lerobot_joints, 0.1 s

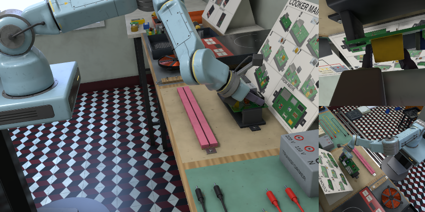R joints -10 79 -61 97 118 79 48, 695 -238 63, 80 1 -60, 0 100 1, 44. Torso joints 541. Camera 383 -993 469, 6 89 -45, 99 -12 -10
{"j1.pos": -9.8, "j2.pos": 78.6, "j3.pos": -60.8, "j4.pos": 96.8, "j5.pos": 117.8, "j6.pos": 78.9, "j7.pos": 47.8, "grip.pos": 61, "t1.pos": 541.3}

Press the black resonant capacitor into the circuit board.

{"j1.pos": -9.8, "j2.pos": 78.5, "j3.pos": -60.8, "j4.pos": 96.7, "j5.pos": 117.7, "j6.pos": 78.9, "j7.pos": 47.9, "grip.pos": 72, "t1.pos": 541.5}
